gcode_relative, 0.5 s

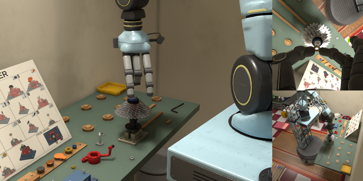R 524 -79 205, -5 3 -100, -78 63 6, 9, tips 0 -19 158, 30 94 176, 0 14 160, -30 94 177. Camera -206 791 618, 60 -72 -36, -77 -64 0

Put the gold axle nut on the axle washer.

G91 G1 X0.2 Y4.3 Z-20.6 A0.0 B-0.2 C7.4 S0.0
